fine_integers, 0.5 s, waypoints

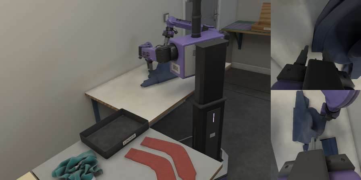R 593 -69 245, -14 40 -91, 95 32 0, 4. L 630 87 37, -7 -2 -100, -99 11 6, 50. Base. Camera -1249 964 900, 83 -31 -46, -40 -91 -10
59281,-6919,24537,-16114,-22452,-3584,443,63012,8678,3724,20536,-22887,-407,5042,0,0,0

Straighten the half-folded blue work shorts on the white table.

59262,-6902,24580,-16104,-22457,-3601,0,63010,8449,1431,20554,-22901,-367,5042,-1,0,0
